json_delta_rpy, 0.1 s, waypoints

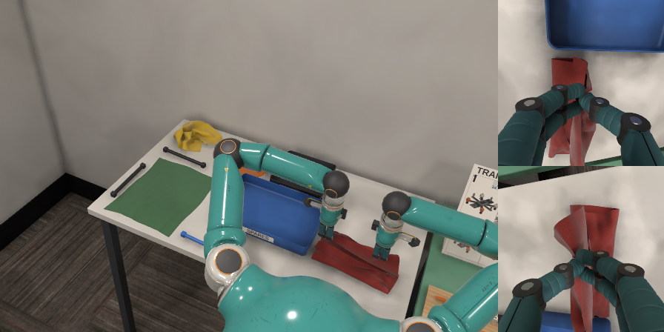R 435 -101 113, 21 -2 -98, -97 8 -21, 0, tips 0 -5 145, 12 3 147, -12 4 146. L 442 62 112, 21 -1 -98, 98 -3 21, 0, tips 0 6 145, 12 -4 146, -12 -5 147. Base. Camera -567 -84 1163, 71 29 -64, 42 -91 5

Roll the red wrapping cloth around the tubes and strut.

{"right": {"position": {"x": -24.8, "y": -0.1, "z": -6.2}, "rotation": {"roll": 0.0, "pitch": 0.1, "yaw": 0.5}, "thumb": {"thumb_x": 0.0, "thumb_y": 26.0, "thumb_z": -16.5}, "index": {"index_x": 0.0, "index_y": -20.7, "index_z": -11.8}, "middle": {"middle_x": 0.0, "middle_y": -20.4, "middle_z": -11.5}}, "left": {"position": {"x": -23.3, "y": 1.0, "z": -6.1}, "rotation": {"roll": 0.3, "pitch": 0.9, "yaw": 0.0}, "thumb": {"thumb_x": 0.0, "thumb_y": -26.5, "thumb_z": -16.4}, "index": {"index_x": 0.0, "index_y": 20.0, "index_z": -11.2}, "middle": {"middle_x": 0.0, "middle_y": 20.7, "middle_z": -11.5}}, "base": {"forward": 0.3, "left": 0.3, "turn_left": 0.0}}
